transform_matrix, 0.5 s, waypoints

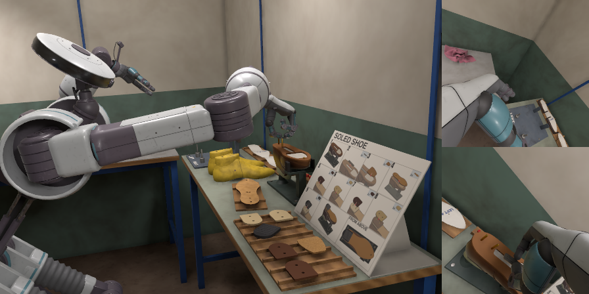R 843 121 208, 1 -25 -97, 100 7 0, 1, tips 24 41 133, 27 70 136, 9 55 82. L 358 664 395, 77 -28 -58, -11 -94 31, 119, tips 21 14 152, 30 -130 154, 6 -130 154. Base. Camera 383 -1265 531, 15 96 -23, 98 -17 -6
right matrix: -0.067 0.998 0.012 0.843 0.966 0.068 -0.248 0.121 -0.248 -0.005 -0.969 0.208; gripper: 0.001; thumb: 0.024 0.041 0.133; index: 0.027 0.070 0.136; middle: 0.009 0.055 0.082
left matrix: 0.634 -0.114 0.765 0.358 0.173 -0.943 -0.283 0.664 0.754 0.311 -0.578 0.395; gripper: 0.119; thumb: 0.021 0.014 0.152; index: 0.030 -0.130 0.154; middle: 0.006 -0.130 0.154
base: 0.000 0.000 0.000

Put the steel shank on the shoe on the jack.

right matrix: -0.070 0.997 0.021 0.858 0.967 0.073 -0.244 0.131 -0.245 0.004 -0.969 0.187; gripper: 0.000; thumb: 0.025 0.045 0.132; index: 0.028 0.066 0.134; middle: 0.009 0.055 0.083
left matrix: 0.633 -0.115 0.766 0.359 0.171 -0.943 -0.284 0.664 0.755 0.311 -0.577 0.395
base: 0.001 -0.001 -0.001
